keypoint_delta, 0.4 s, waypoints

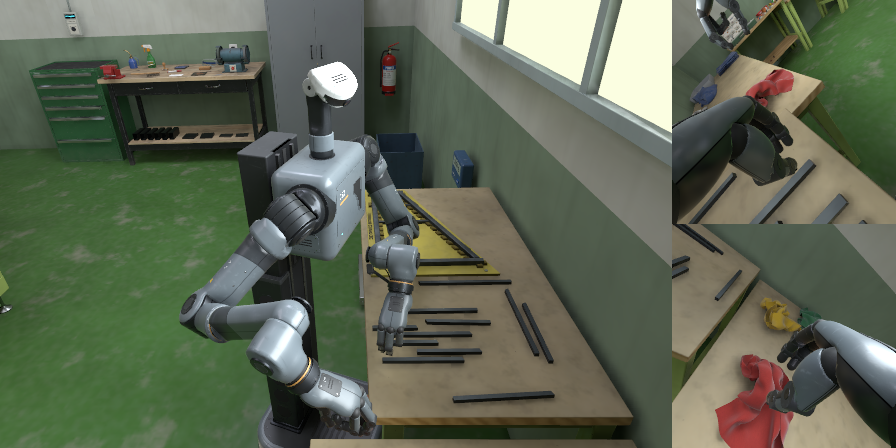R -8 732 519, 5 100 0, 98 -5 -19, 41, tips 17 18 124, 26 76 125, 6 76 125, -13 41 66. L 102 838 814, -2 100 -6, 29 6 96, 16, tips 16 -30 123, 25 -63 124, 6 -63 124, -13 -40 67. Base. Camera 909, -2 51 86, 100 4 0

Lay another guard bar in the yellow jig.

R500500500495500501504500499t500500499i500501500r500500500 L500500499t500500500i500500500m500501500r500500500 B500500603
